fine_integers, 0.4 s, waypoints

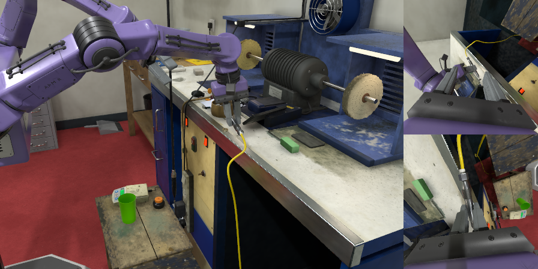R 685 -229 926, 18 1 -98, -96 22 -17, 15. L 522 -130 1059, 42 -67 -60, -6 64 -76, 59. Camera 230 -1045 1301, 36 84 -41, 92 -40 1
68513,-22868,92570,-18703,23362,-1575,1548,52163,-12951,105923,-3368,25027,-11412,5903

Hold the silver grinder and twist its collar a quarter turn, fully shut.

63872,-20333,97955,-13840,26213,-1266,27,53645,-16508,102792,-4328,21486,-14734,4903
